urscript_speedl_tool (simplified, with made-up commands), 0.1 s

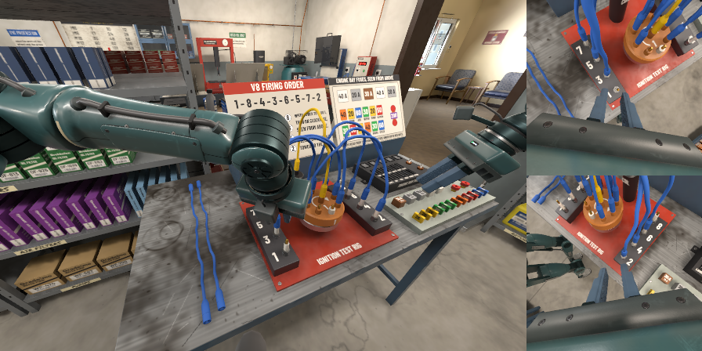R 380 251 347, -49 85 17, 29 -2 96, 23. L 34 276 272, 17 91 38, 92 -1 -40, 23. Base. Camera 1342, 0 55 83, 100 0 0

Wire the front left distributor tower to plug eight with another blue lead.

right: speedl(in_tool([0.062, -0.101, -0.022, -0.09, -0.47, 0.14]), a=5)
right: rq_move(201)
left: speedl(in_tool([-0.058, -0.099, 0.025, -0.21, -0.40, 0.55]), a=5)
left: rq_move(201)
set_base([0.000, 0.000, 0.00])
